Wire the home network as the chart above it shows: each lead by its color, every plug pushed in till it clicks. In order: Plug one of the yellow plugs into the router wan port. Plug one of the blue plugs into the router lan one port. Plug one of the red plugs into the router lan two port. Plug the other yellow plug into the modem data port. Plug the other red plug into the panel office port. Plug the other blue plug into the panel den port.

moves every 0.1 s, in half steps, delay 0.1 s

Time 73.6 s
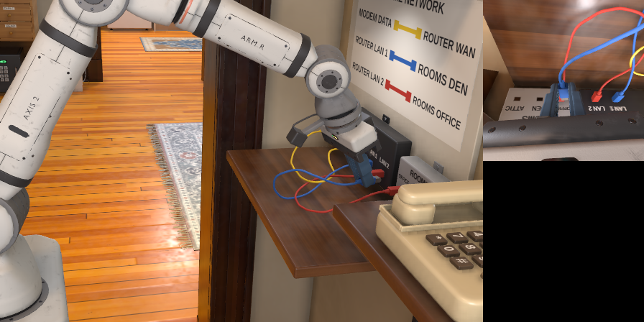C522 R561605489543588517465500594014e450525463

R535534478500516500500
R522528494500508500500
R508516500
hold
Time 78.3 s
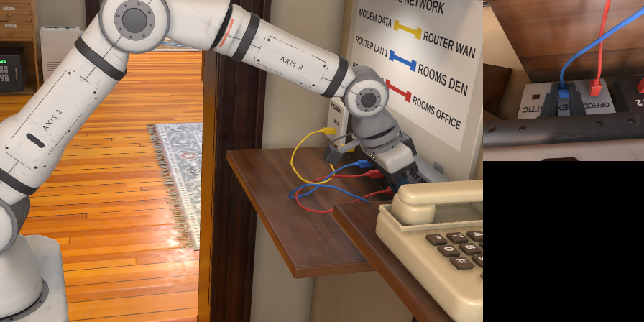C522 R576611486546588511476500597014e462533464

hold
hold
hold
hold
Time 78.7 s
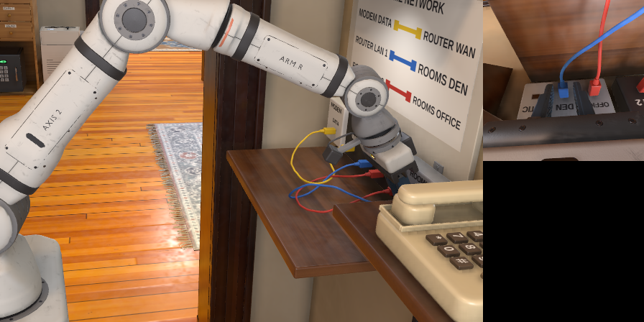C522 R576611486547588511476500597030e462533464

R495498495
R489490494
R477476492
R467462490502500502510
R452448485
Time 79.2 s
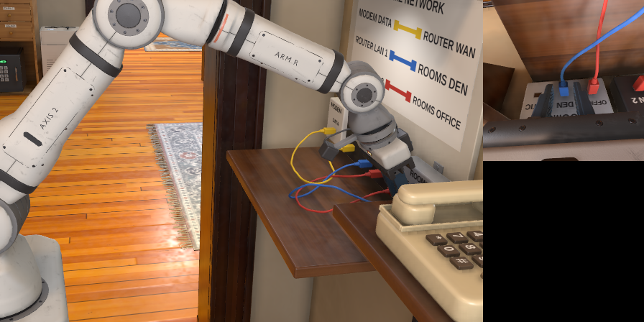C522 R572607485547588511476500597030e457529463

R438446482500500500518
R434450482
R440458483500498502504
R456470486
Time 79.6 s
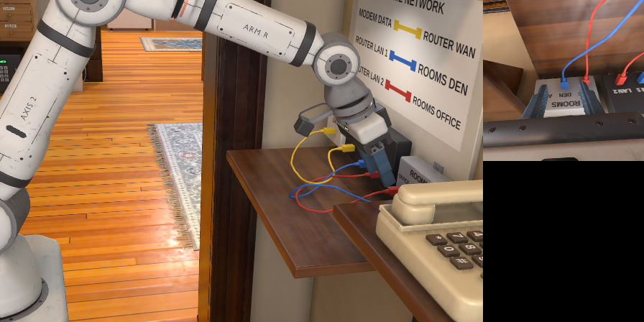C522 R559596482547588512476500597050e442521461

R472480489
R485492493
R494500497
R500502498
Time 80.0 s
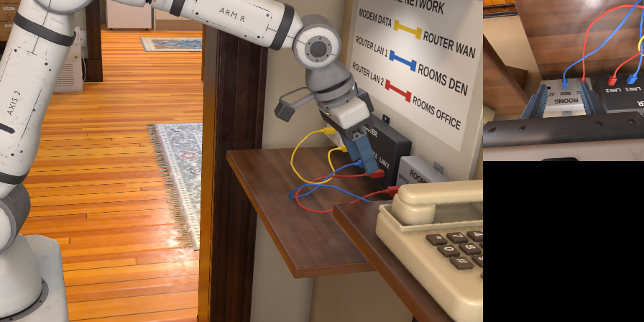C522 R553592480546588512475500597050e438519461

hold
hold
hold
hold
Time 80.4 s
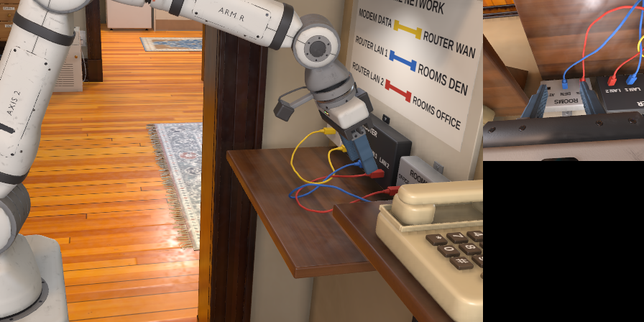C522 R553591480546588512475500597050e438519461

hold
hold
hold
hold
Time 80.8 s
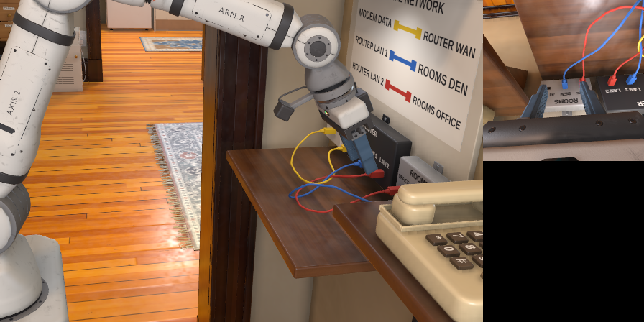C522 R553591480546588512475500597050e438519461

done
